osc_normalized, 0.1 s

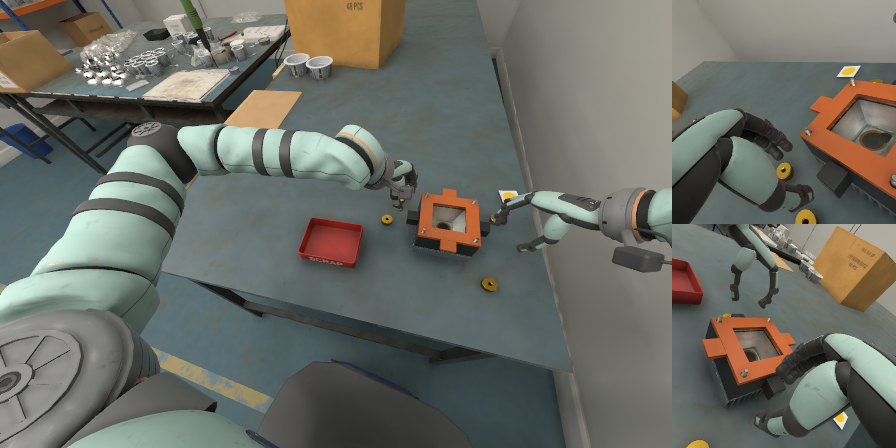R 499 -140 109, -11 24 -96, 78 62 7, 41, tips 12 12 104, 18 66 105, 3 66 105. L 546 47 87, -1 -28 -96, -98 20 -5, 40, tips 13 -13 104, 18 -65 105, 3 -66 105. Base. Camera 214 32 465, 49 29 -82, 36 -92 -11

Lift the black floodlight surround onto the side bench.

[0.060, 0.010, -0.008, 0.017, 0.028, -0.177, -0.02, 0.000, 0.000, 0.000, 0.000, 0.000, 0.000, 0.000, 0.000, 0.000, -0.043, -0.010, 0.020, -0.036, 0.023, 0.153, 0.01, 0.000, 0.000, 0.000, 0.000, 0.000, 0.000, 0.000, 0.000, 0.000, 0.000, 0.000, 0.000]
